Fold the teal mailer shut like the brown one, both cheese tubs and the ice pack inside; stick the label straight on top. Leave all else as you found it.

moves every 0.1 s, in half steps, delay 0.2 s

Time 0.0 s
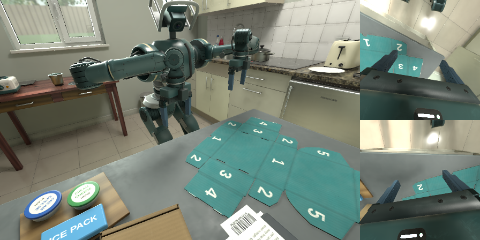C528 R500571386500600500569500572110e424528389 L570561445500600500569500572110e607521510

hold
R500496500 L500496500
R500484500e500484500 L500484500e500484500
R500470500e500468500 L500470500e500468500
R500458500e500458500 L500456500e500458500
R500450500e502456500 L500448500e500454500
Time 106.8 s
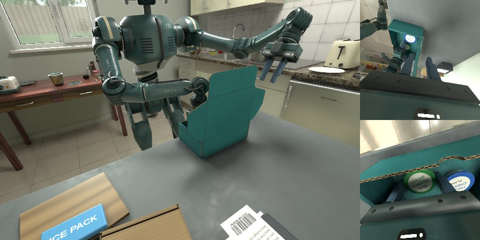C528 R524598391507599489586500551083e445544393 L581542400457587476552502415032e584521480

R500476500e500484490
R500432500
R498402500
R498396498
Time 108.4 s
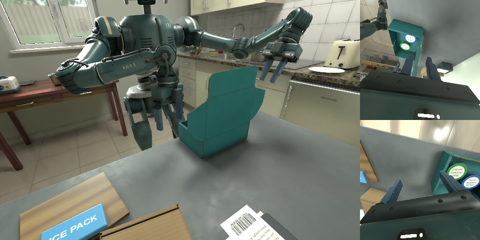C528 R489569370498600491551509585098e414526380 L581542400457587476552502415032e584521480

R435500440500466510500
R442500435500466510500
R446500431500466510500
R448500429500464510500
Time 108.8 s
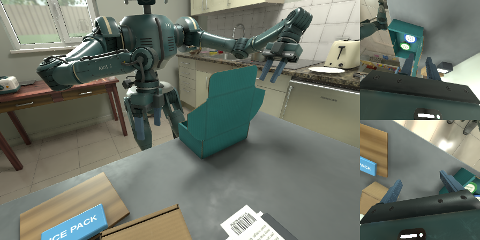C528 R474569358493599490526511596098e404523380 L581542400457587476552502415032e584521480

R448500427500464512500
R450500427500464512500
R450500429500466510500
R448500429500466510500e492482498
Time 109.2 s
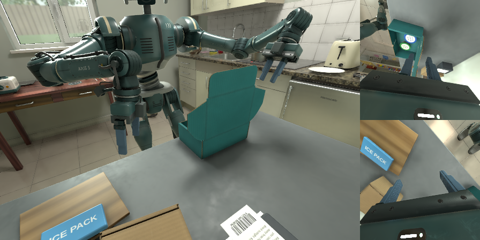C528 R463569342488599488499512599098e400519381 L581542400457587476552502415032e584521480

R448498427500464510500e496478496
R450498429500464510500
R452504429500464510500
R454510427500464510500
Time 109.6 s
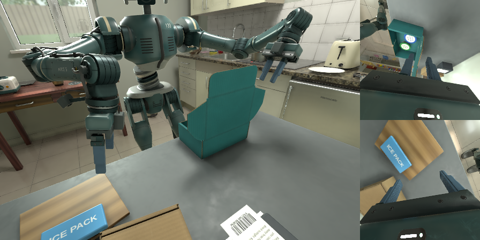C528 R451569326484598485472510595098e399516380 L581542400457587476552502415032e584521480

R460520423500470508500
R468534419500480506500
R480534436500488504500
R493518468
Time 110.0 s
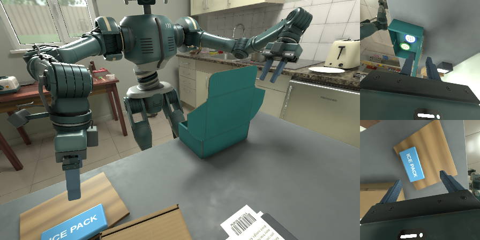C528 R441572310482597482450507586098e406516379 L581542400457587476552502415032e584521480

hold
hold
hold
hold
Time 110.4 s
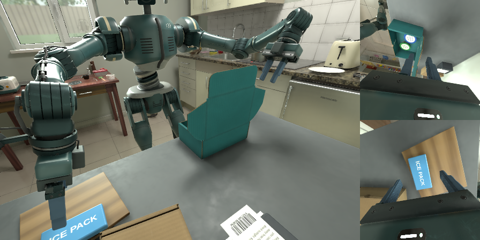C528 R440576304482597482447506584098e410516378 L581542400457587476552502415032e584521480

hold
R502530494500500500494
R504558486
R506570488
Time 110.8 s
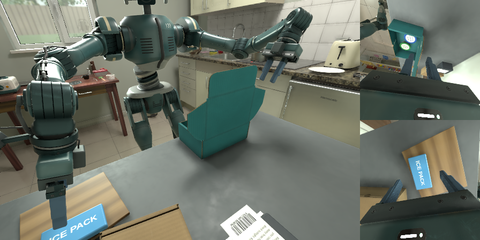C528 R440578303482597481447506584096e411517378 L581542400457587476552502415032e584521480

R504566492
R502558498
R500546500
R500524500
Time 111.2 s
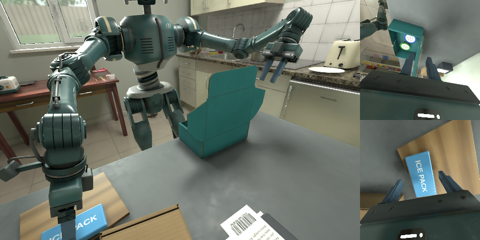C528 R441593302481597482447506584092e421523379 L581542400457587476552502415032e584521480

R500508500
hold
R500500500500500500492
hold
R500498500500500500492
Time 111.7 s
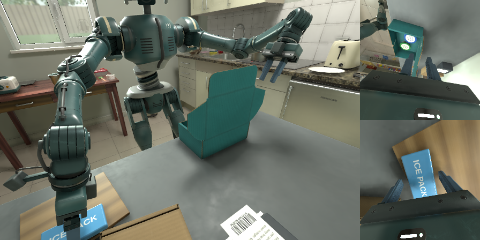C528 R441596302482597482447506584092e422525380 L581542400457587476552502415032e584521480

R500498500500500500492
hold
R500500500500500500492
hold
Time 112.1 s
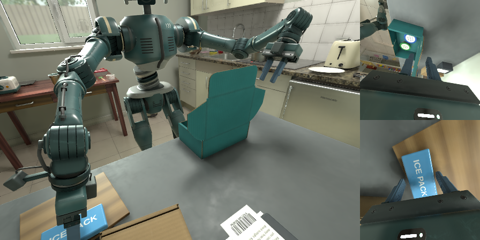C528 R441596302482597482447506584075e422524380 L581542400457587476552502415032e584521480

R500500500500500500492
hold
R500502500500500500492
hold
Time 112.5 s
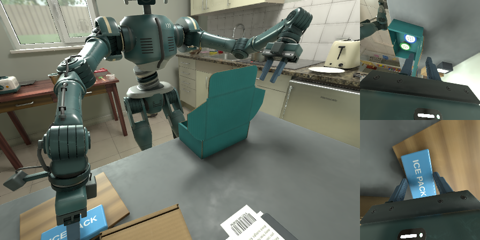C528 R441596302482597482447506584067e422524380 L581542400457587476552502415032e584521480

hold
R500456500
R500412500
R500390502
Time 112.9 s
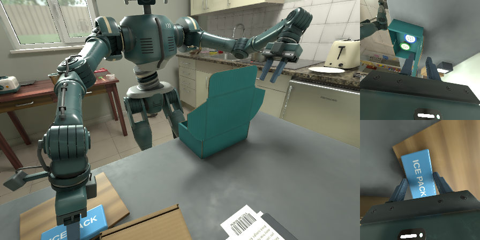C528 R441593302481597482446506584067e420523379 L581542399457587476552502415032e584521480

R506396510e462452493
R521420535
R539450563
R548476581
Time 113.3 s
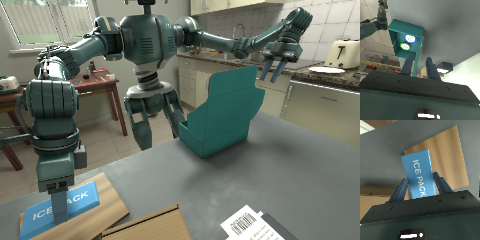C528 R443571305482596481447506584067e410514378 L581542399457587476552502415032e584521480

R554492587
R556500589
R556500591500502500500
R556502591e502506500
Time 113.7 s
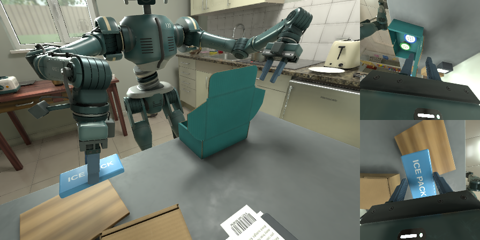C528 R454568323481596481446506584067e403516379 L581542399457587476552502415032e584521480

R556502589e510504498
R556500589
R558500589502502500500
R562500587
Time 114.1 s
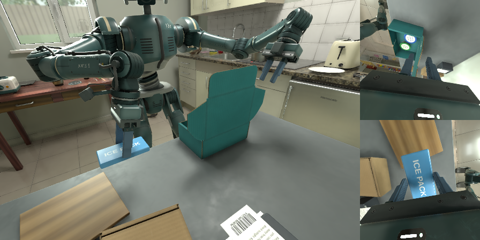C528 R466568343481596480447507585067e405517379 L581542399457587476552502415032e584521480

R566500582
R574500572e560500495
R583500562e576482494
R589498556e584472496
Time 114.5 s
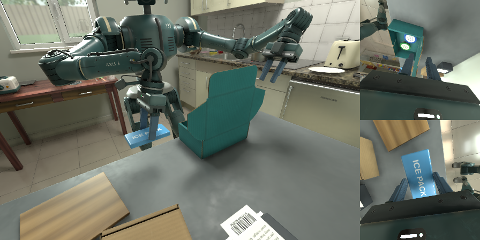C528 R480568360481596481448506585067e415519378 L581542399457587476552502415032e584521480

R591498554500502500500e588482504
R591498554e588492512
R591500554e592488518
R589500552e591484524
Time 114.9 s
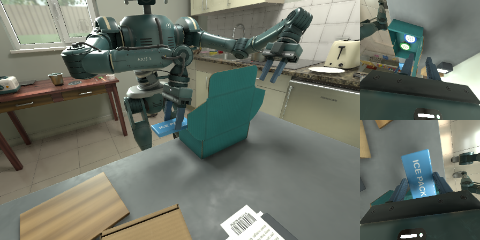C528 R500568373480596481449506586067e435515379 L581542399457587476552502415032e584521480

R589498552e587486530
R589498554
R589500552
R585516550
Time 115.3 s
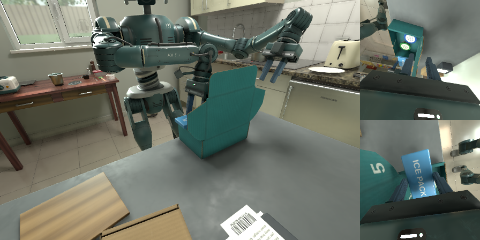C528 R519568385480596481449506586067e455513386 L581542400457587476552502415032e584521480

R575536544
R545566527
R518590510
R504588500
